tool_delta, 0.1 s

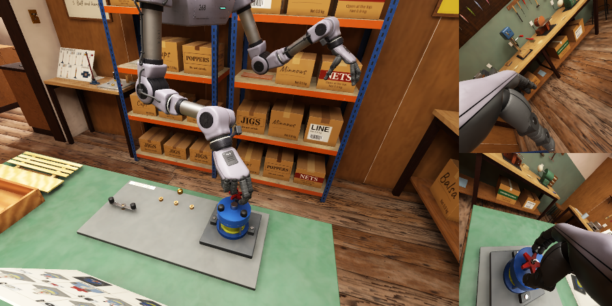R 39 460 497, 2 100 -4, 55 -5 -83, 52, tips 15 14 124, 24 81 125, 5 81 125, -11 40 66, -27 38 59. L 495 258 1014, 0 100 0, -83 0 55, 96, tips 15 12 123, 26 -105 124, 5 -106 125, -16 -106 122, -40 -102 103. Base. Camera 612, 2 55 84, 100 -4 0

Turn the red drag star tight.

R500501501501500500498t500500500i500499500m500498500r500500500l500500500 L500500500 B500500500
